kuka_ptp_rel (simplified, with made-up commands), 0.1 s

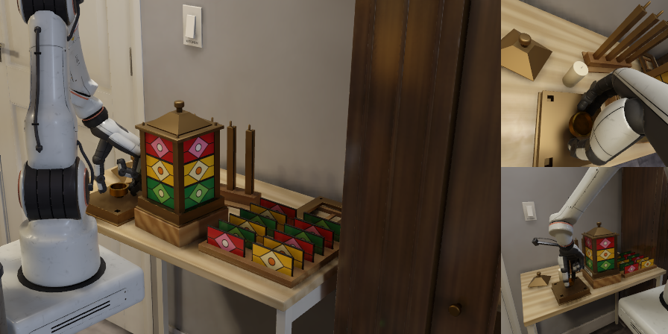R joints -49 12 124 -54 53 90, 428 302 61, -15 6 -99, 89 -43 -16, 58, tips 21 27 177, 34 106 178, 9 106 178, -14 57 92, -30 56 84. Torso joints 477. Base. Camera -649 -1172 850, 68 63 -38, 69 -73 1

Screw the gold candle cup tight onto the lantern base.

PTP_REL {A1 1.48, A2 -1.21, A3 1.45, A4 1.90, A5 -5.68, A6 -8.11}
GRIP(58.4)
